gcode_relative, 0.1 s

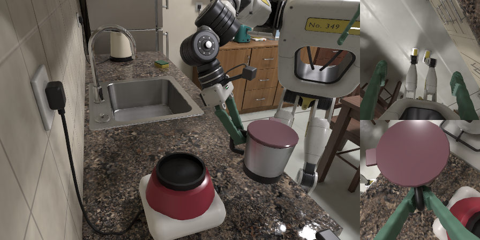R 772 -188 1089, -2 52 -86, 100 4 1, 2. L 347 79 1281, 0 0 -100, 0 -100 0, 124. Camera 1308 -104 1438, -78 -38 -50, -45 89 2

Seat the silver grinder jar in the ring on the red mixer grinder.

T1 G91 G1 X-3.6 Y-5.0 Z12.5 A-0.1 B-0.2 C-6.3 S0.0
